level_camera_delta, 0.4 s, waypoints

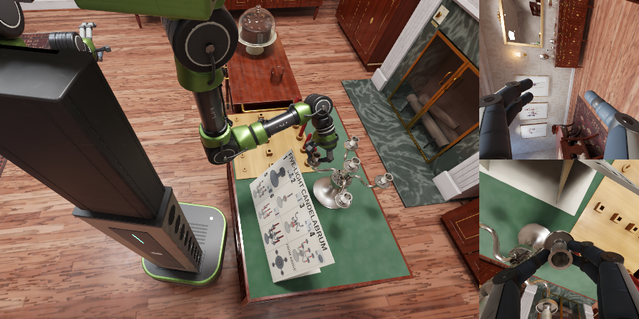R 320 798 518, 2 100 0, -65 2 76, 24, tips 0 -21 144, 12 21 146, -12 20 146. L -559 585 925, -12 18 98, 2 98 -18, 80, tips 0 49 146, 12 -48 147, -12 -48 147. Base. Camera 1817, 2 85 53, 100 -2 0

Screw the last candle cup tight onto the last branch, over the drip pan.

R501500501498439499482t500516495i500487496m500487496 L500500500500500500501t500500500i500500500m500500500 B500500500
